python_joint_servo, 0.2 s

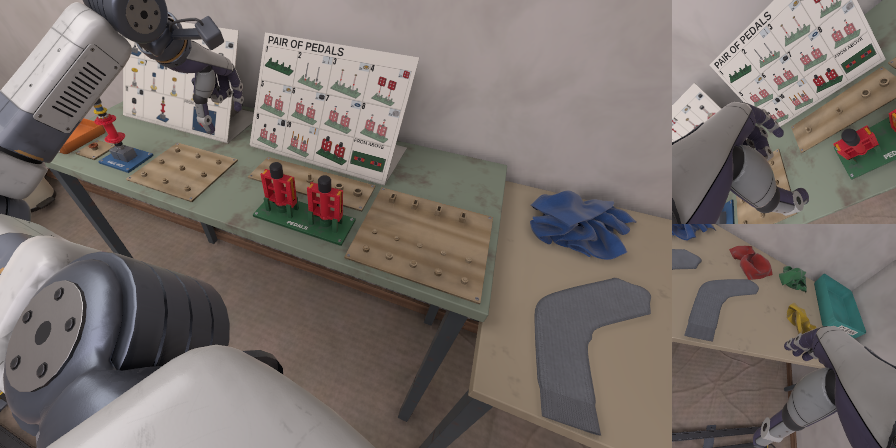R joints 62 101 -41 120 -89 72 -156, 425 -440 254, 0 0 -100, 100 0 0, 96, tips 15 -12 123, 21 106 124, 4 106 125, -13 107 122, -28 104 102. L joints 119 114 -87 112 76 -88 19, 335 611 240, 0 2 -100, -90 -43 0, 47, tips 15 -4 123, 15 -89 124, 6 -44 74, -10 -40 66, -22 -39 60. Torso joints 677. Base. Head 47 46. Camera 105 59 533, 47 51 -72, 74 -68 0
right.servo_j([1.085, 1.759, -0.720, 2.098, -1.558, 1.249, -2.720])
right.gripper.move(0.096)
right.move_thumb(0.015, -0.012, 0.123)
right.move_index(0.021, 0.106, 0.124)
right.move_middle(0.004, 0.106, 0.125)
right.move_ring(-0.013, 0.107, 0.122)
right.move_little(-0.028, 0.104, 0.102)
left.servo_j([2.084, 1.988, -1.515, 1.947, 1.318, -1.529, 0.327])
left.gripper.move(0.047)
left.move_thumb(0.015, -0.004, 0.123)
left.move_index(0.015, -0.089, 0.124)
left.move_middle(0.006, -0.044, 0.074)
left.move_ring(-0.010, -0.040, 0.066)
left.move_little(-0.022, -0.039, 0.060)
torso.move(0.677)
base.move(0.000, 0.000, 0.000)
head.move(0.828, 0.800)

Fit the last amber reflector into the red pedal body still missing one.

right.servo_j([1.084, 1.757, -0.720, 2.096, -1.559, 1.250, -2.721])
left.servo_j([2.083, 2.006, -1.480, 1.900, 1.345, -1.549, 0.262])
left.move_thumb(0.015, -0.004, 0.124)
left.move_ring(-0.010, -0.041, 0.065)
left.move_little(-0.021, -0.039, 0.059)
